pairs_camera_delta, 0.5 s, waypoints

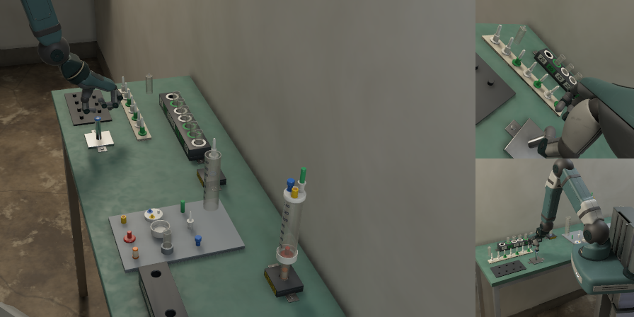R -366 -124 1767, -6 83 56, 90 -19 39, 17, tips 17 25 107, 17 70 107, 6 43 74. Base. Camera 980, 6 -83 -56

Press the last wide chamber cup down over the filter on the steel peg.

position x=+66 y=-99 z=+151 rotation rx=+1.0 ry=-10.2 rz=-7.0 grip=+1 thumb thumb_x=+0 thumb_y=+0 thumb_z=+0 index index_x=+0 index_y=+0 index_z=+0 middle middle_x=+0 middle_y=+0 middle_z=+0 | base forward=+0 left=+0 turn_left=+0.0
